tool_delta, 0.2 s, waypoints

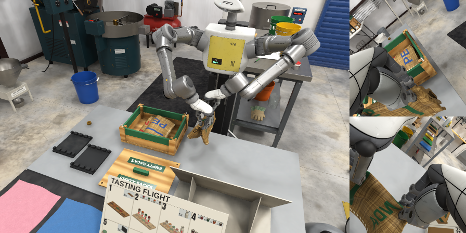R 162 710 890, 1 100 0, 95 -2 -32, 2, tips 16 36 135, 26 53 136, 8 55 136, -12 52 132. L 205 708 1011, -2 100 0, 95 2 -31, 3, tips 17 -39 135, 26 -56 136, 10 -59 136, -12 -52 132. Base. Camera 918, 1 60 80, 100 -2 0

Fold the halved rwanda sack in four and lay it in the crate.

R500500500500500500499t507549473i491473485m497483491r500500500 L500500500500500500497t507451472i493527485m496517491r500502499 B500500500
